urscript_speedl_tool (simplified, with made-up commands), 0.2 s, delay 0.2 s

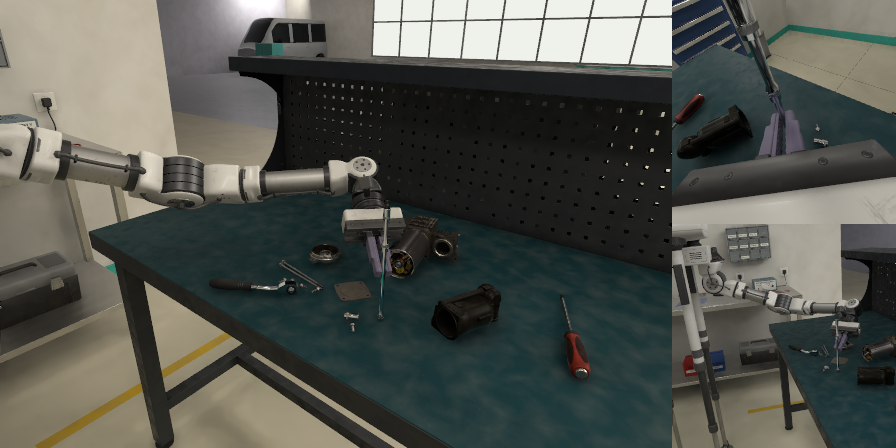R 85 374 669, 13 50 -86, -99 -1 -15, 7. Camera 478, 0 40 92, 100 -1 0

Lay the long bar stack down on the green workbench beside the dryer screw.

speedl(in_tool([0.090, 0.013, -0.026, -0.02, -0.32, 0.22]), a=5)
rq_move(255)
